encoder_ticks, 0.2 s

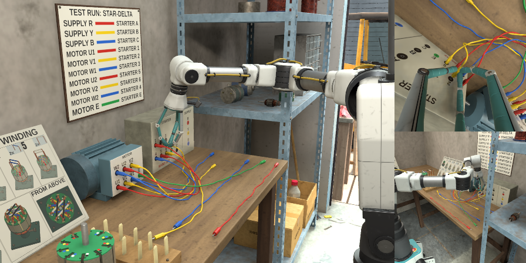R joints 95 47 -85 91 79 -85 -52, 729 -293 109, 23 -1 -97, -10 99 -4, 5, tips 0 -15 198, 5 2 198, -5 2 197. Torso joints 275. Base. Camera 74 900 533, 40 -88 -27, -91 -41 -1
3126,2583,1078,3087,2948,1082,1457,5,0,-15,198,5,2,198,-5,2,197,275,0,0,2048

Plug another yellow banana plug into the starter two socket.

3129,2573,1079,3069,2950,1080,1449,9,0,5,191,-5,-14,190,2,-13,191,275,0,0,2048
